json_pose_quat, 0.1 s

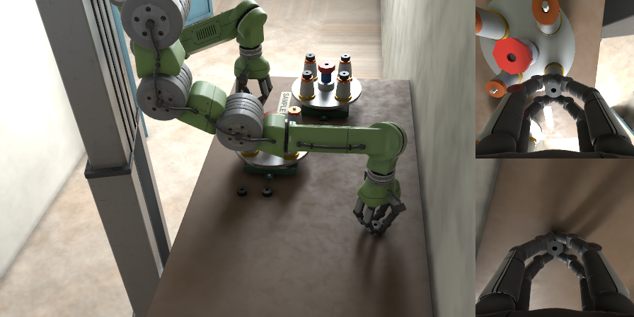R 512 -265 16, 0 0 -100, -95 -31 0, 0, tips 19 -7 147, 18 8 147, -18 11 147, -18 -10 147. L 263 117 152, 0 0 -100, -92 38 0, 0, tips 19 4 146, 18 -8 146, -18 -7 146, -18 5 145. Base. Camera 200 -1133 960, 0 78 -63, 99 -7 -8
{"right": {"position": [0.512, -0.265, 0.016], "rotation": [0.001, -0.808, 0.589, -0.001], "gripper": 0.000, "thumb": [0.019, -0.007, 0.147], "index": [0.018, 0.008, 0.147], "middle": [-0.018, 0.011, 0.147], "ring": [-0.018, -0.010, 0.147]}, "left": {"position": [0.263, 0.117, 0.152], "rotation": [0.001, 0.556, -0.831, -0.001], "gripper": 0.000, "thumb": [0.019, 0.004, 0.146], "index": [0.018, -0.008, 0.146], "middle": [-0.018, -0.007, 0.146], "ring": [-0.018, 0.005, 0.145]}, "base": [0.000, 0.000, 0.000]}

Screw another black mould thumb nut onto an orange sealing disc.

{"right": {"position": [0.512, -0.264, 0.016], "thumb": [0.018, -0.004, 0.147], "index": [0.018, 0.006, 0.146], "middle": [-0.018, 0.008, 0.146], "ring": [-0.018, -0.008, 0.146]}, "left": {"position": [0.264, 0.118, 0.151], "rotation": [0.001, 0.322, -0.947, -0.001], "thumb": [0.018, -0.004, 0.142], "index": [0.018, 0.005, 0.140], "middle": [-0.018, 0.004, 0.140], "ring": [-0.018, -0.007, 0.140]}}
